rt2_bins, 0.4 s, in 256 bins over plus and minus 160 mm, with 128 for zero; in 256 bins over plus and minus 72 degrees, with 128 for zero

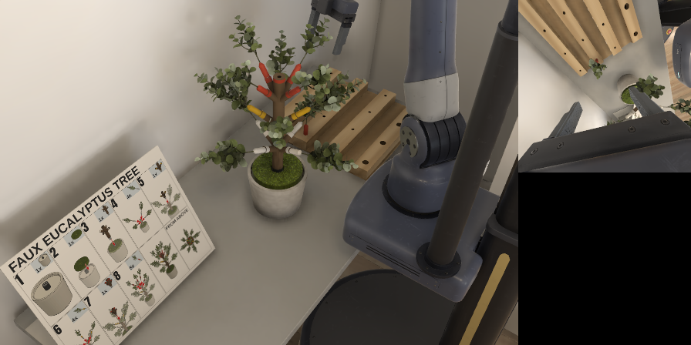R 439 -170 338, 6 30 -95, -96 27 2, 89. Base. Camera -218 965 1173, 43 -56 -71, -80 -60 -1

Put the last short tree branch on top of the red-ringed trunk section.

0 132 133 51 124 128 129 48 128 128 128
